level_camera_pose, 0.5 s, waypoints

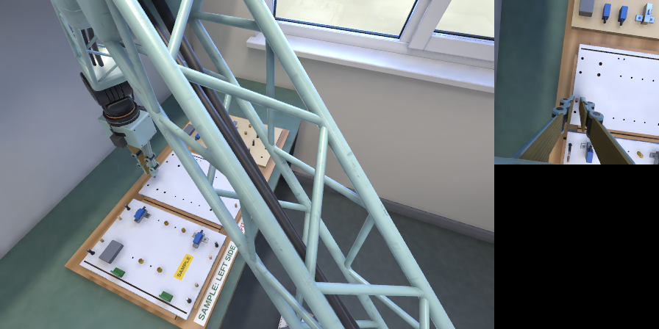R -345 665 524, 0 100 0, 93 0 -38, 15. Camera 750, 0 78 63, 100 0 0
R414666381500600500593500462015

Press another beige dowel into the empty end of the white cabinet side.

R414666381500600500593500462000
